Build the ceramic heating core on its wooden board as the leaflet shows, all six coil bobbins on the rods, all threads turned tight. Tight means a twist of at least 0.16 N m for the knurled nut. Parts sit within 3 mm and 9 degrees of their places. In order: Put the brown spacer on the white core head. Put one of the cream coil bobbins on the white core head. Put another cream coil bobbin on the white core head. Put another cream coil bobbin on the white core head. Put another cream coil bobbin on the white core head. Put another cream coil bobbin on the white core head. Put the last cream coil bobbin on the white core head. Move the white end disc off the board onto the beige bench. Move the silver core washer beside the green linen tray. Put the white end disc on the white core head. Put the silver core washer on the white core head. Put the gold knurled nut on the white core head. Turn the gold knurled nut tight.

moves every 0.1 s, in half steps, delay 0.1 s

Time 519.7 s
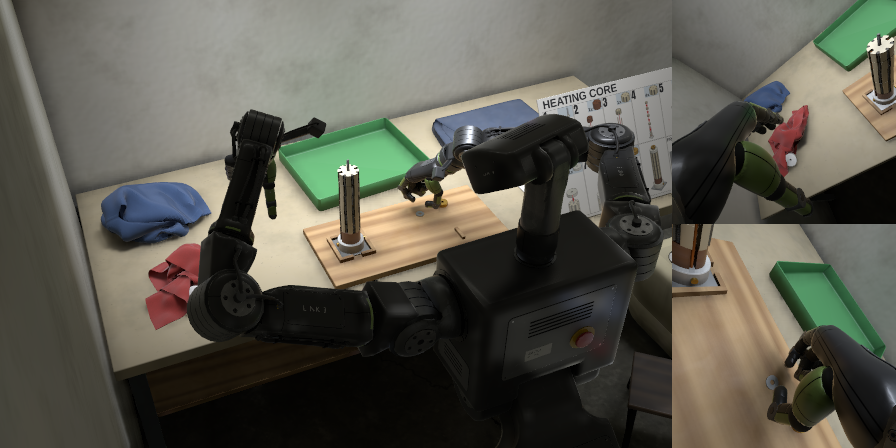C538 R538782627500600500417500555017t517525607i517569608m507543574r490540566l479539559e632727596 L456713543500600500537500407096t515512623i521394624m504394625r487393622l472396602e451695452

R501492498
hold
hold
R504514498
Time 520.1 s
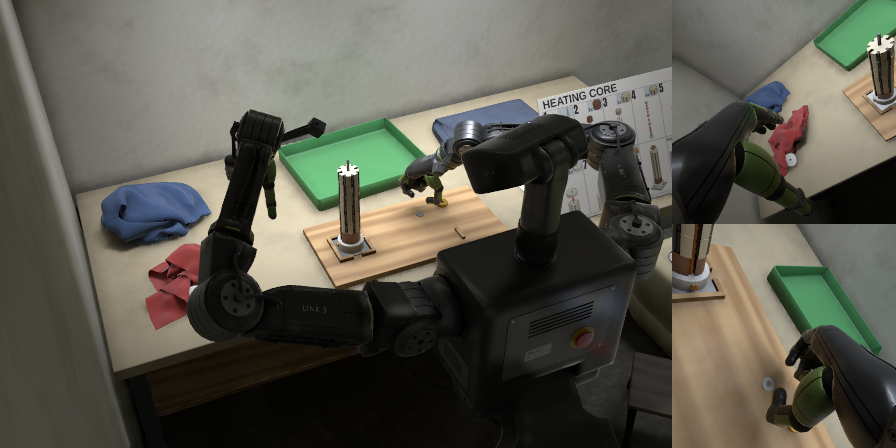C538 R537780627500600500417500555018t517524607i517570608m507543574r490540566l479539560e632727596 L456713544500600500537500407096t515512623i521394624m504394625r487393622l472396602e451695452

R504532498
R503540500
R503536500e500512500
R503528500
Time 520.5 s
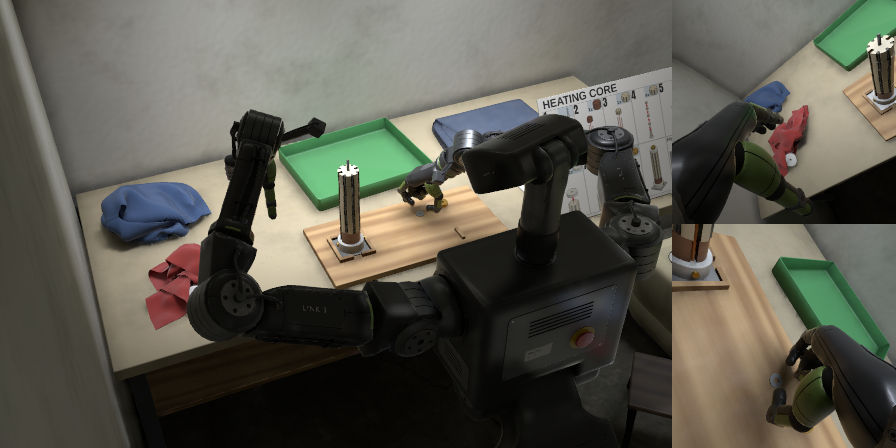C538 R538789627500600500417500555018t517524607i517570608m507543574r490540566l479539560e632730596 L456713544500600500537500407096t515512623i521394624m504394625r487393622l472396602e451695452

R503516500
hold
R503500500
hold
